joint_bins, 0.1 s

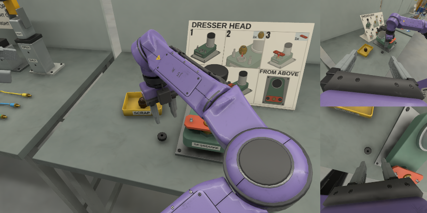R joints -47 127 -119 99 70 120 -30, 492 -288 969, -1 -11 -99, 48 -87 9, 44. L joints 144 67 77 125 112 46 -11, 427 70 1171, 48 -79 -38, -87 -50 -5, 94. Torso joints 609. Base. Camera 68 -367 1391, 73 16 -67, 15 -99 -7

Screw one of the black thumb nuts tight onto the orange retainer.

123 125 129 131 132 118 103 120 128 128 128 128 128 128 128 255 128 128 128 128
